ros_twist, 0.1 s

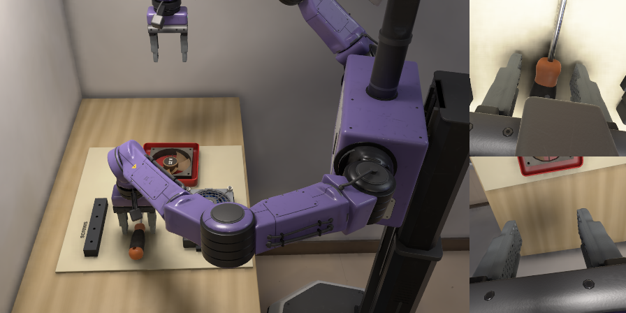R 570 -110 317, 0 0 -100, 97 25 0, 62. L 563 220 30, 0 -1 -100, -97 -24 0, 56. Camera 183 993 948, 15 -76 -64, -98 -21 2

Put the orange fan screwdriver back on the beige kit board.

right_twist: {linear: {x: 0.000, y: 0.000, z: 0.000}, angular: {x: 0.00, y: 0.00, z: 0.00}}
right_gripper: {position: 0.062}
left_twist: {linear: {x: -0.001, y: 0.004, z: 0.187}, angular: {x: 0.00, y: 0.00, z: 0.00}}
left_gripper: {position: 0.056}
